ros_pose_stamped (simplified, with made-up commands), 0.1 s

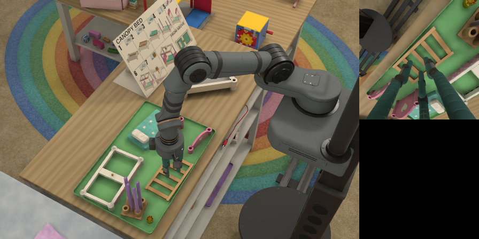R 446 288 55, -1 -1 -100, 4 100 -1, 38. Base. Camera -32 1059 1496, 31 -54 -78, -87 -49 -1
pose: {position: {x: 0.4459, y: 0.2884, z: 0.0547}, orientation: {x: -0.022, y: -1.000, z: 0.003, w: 0.004}}
gripper: {position: 0.0381}
base: {forward: 0.0000, left: 0.0000, turn_left: 0.000}

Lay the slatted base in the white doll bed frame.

pose: {position: {x: 0.4480, y: 0.2908, z: 0.0337}, orientation: {x: -0.021, y: -1.000, z: -0.004, w: 0.002}}
